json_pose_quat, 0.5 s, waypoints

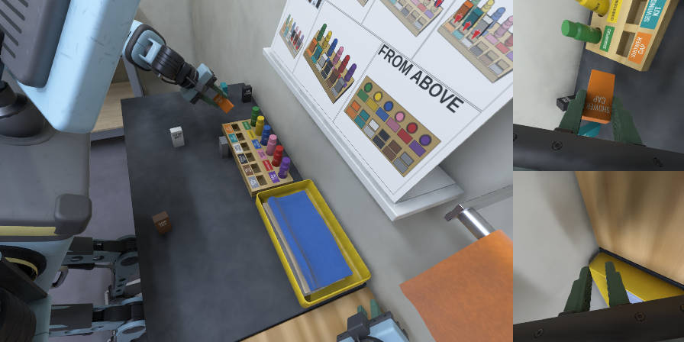R 656 -386 865, 62 49 -61, -71 0 -71, 20. L 540 327 901, 70 2 -71, -71 -4 -70, 33. Base. Camera 348 -407 1440, 29 58 -77, 93 -35 9
{"right": {"position": [0.656, -0.386, 0.865], "rotation": [0.429, -0.700, 0.563, -0.095], "gripper": 0.020}, "left": {"position": [0.540, 0.327, 0.901], "rotation": [0.271, -0.670, 0.638, -0.266], "gripper": 0.033}, "base": [0.000, 0.000, 0.000]}

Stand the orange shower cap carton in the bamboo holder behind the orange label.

{"right": {"position": [0.656, -0.385, 0.866]}, "left": {"position": [0.541, 0.313, 0.901], "rotation": [0.304, -0.546, 0.750, -0.214], "gripper": 0.030}}
